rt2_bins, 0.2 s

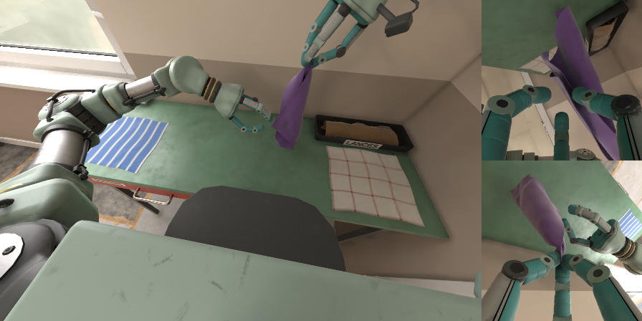R 497 -72 1075, 0 42 -91, -3 91 42, 0, tips 0 -10 148, 4 4 149, -6 5 148. L 463 8 919, 0 -88 -47, 100 0 0, 29, tips 0 23 147, 20 -11 147, -19 -11 147. Base. Head 10 56. Camera 96 13 1243, 55 10 -83, 17 -99 0

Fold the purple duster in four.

0 128 128 128 128 128 128 167 128 128 128 128 128 128 128 128 128 128 127 127 128 128 128 203 128 128 128 128 128 128 128 128 128 128 128 128 128 128
